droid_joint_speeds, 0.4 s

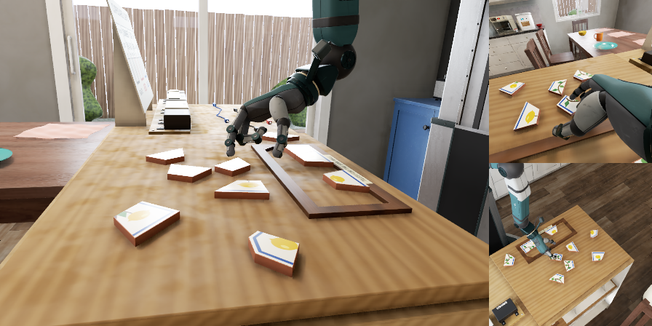R joints -11 84 104 -59 65, 558 137 55, 35 63 -70, 81 -58 -11, 44, tips 15 7 125, 15 87 125, 6 44 74. Torso joints 936. Camera 726 674 203, -26 -92 -29, -96 26 3

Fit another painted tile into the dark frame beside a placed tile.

[0.09, 0.18, -0.21, -0.26, -0.02, 0.55, 0.000, 0.000, 0.000, 0.000, 0.000, 0.000, 0.000, 0.000, 0.000, 0.000]
